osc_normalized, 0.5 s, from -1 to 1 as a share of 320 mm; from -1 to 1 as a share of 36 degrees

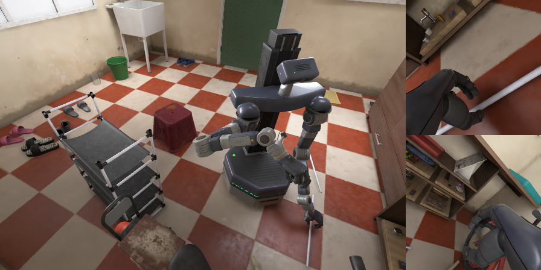R 480 -120 677, 30 17 -94, 72 60 34, 34, tips 15 23 124, 24 72 125, 6 72 125, -10 40 66, -22 39 60. L 434 246 35, 2 3 -100, -58 -81 -3, 28, tips 15 -25 125, 23 -68 126, 6 -69 125, -10 -40 66, -22 -39 59. Base. Camera 902 -605 1392, -73 13 -67, 17 99 1

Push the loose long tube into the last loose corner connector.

[0.000, 0.000, 0.000, 0.000, 0.000, 0.000, 0.29, 0.000, 0.000, 0.000, 0.000, 0.000, 0.000, 0.000, 0.000, 0.000, 0.000, 0.000, 0.000, 0.000, 0.000, 0.000, 0.001, 0.003, -0.063, 0.000, 0.000, 0.000, 0.41, 0.000, 0.000, 0.000, 0.000, 0.000, 0.000, 0.000, 0.000, 0.000, 0.000, 0.000, 0.000, 0.000, 0.000, 0.000, 0.000, 0.000, 0.000]
